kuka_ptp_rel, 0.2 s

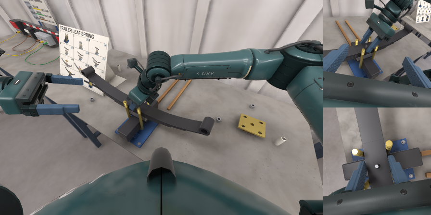R joints 92 15 -94 103 -105 60 34, 442 94 138, 26 42 -87, 85 -53 -1, 44. L joints 6 43 25 126 -69 85 -33, 362 231 257, 30 -89 -34, -94 -33 4, 110. Torso joints 406. Base. Head 0 48. Camera 109 0 482, 67 0 -74, 0 -100 0

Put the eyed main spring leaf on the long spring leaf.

R: PTP_REL {A1 -0.50, A2 -0.33, A3 -0.29, A4 -0.65, A5 -0.21, A6 -0.31, A7 -0.23}
R: GRIP(54.4)
L: PTP_REL {A1 0.15, A2 0.03, A3 -0.24, A4 -0.30, A5 -0.06, A6 0.00, A7 -0.13}
